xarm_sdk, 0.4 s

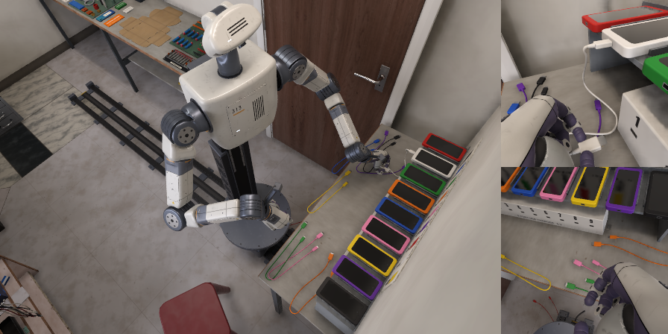R 365 -64 1025, -51 44 -74, 86 21 -46, 11, tips 17 29 107, 17 66 108, 6 43 74, -10 40 66, -22 39 60. L 439 481 827, 51 12 -85, 20 -98 -1, 4, tips 18 -33 106, 18 -60 108, 6 -45 65, -10 -43 58, -21 -41 52. Base. Camera 773 -365 2104, -49 25 -84, 59 80 -10
right.set_servo_cartesian([364.6, -64.1, 1024.9, -147.9, -29.0, 86.6])
right.set_gripper_position(96)
right.move_thumb(17.4, 28.6, 106.5)
right.move_index(17.4, 65.5, 108.1)
right.move_middle(6.4, 43.4, 74.2)
right.move_ring(-9.9, 40.1, 66.2)
right.move_little(-21.5, 39.4, 59.7)
left.set_servo_cartesian([438.9, 480.7, 827.4, -179.3, -31.6, 11.4])
left.set_gripper_position(39)
left.move_thumb(18.2, -32.7, 106.3)
left.move_index(18.1, -59.6, 108.1)
left.move_middle(6.1, -44.5, 64.7)
left.move_ring(-10.1, -42.7, 57.5)
left.move_little(-21.4, -41.3, 52.3)
base.move(0.0, 0.0, 0.0)

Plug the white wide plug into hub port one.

right.set_servo_cartesian([364.7, -64.1, 1024.8, -147.9, -29.0, 86.6])
right.set_gripper_position(99)
right.move_thumb(17.3, 28.6, 106.5)
right.move_index(17.8, 65.8, 108.2)
right.move_middle(6.4, 43.5, 74.6)
right.move_little(-21.4, 39.4, 59.8)
left.set_servo_cartesian([444.0, 482.2, 821.4, -179.1, -31.4, 11.3])
left.set_gripper_position(0)
left.move_thumb(18.1, -35.2, 105.1)
left.move_index(19.1, -54.6, 106.2)
left.move_middle(6.6, -44.2, 64.3)
left.move_ring(-10.2, -42.8, 57.4)
left.move_little(-21.4, -41.3, 51.3)
base.move(-0.1, -0.1, 0.0)
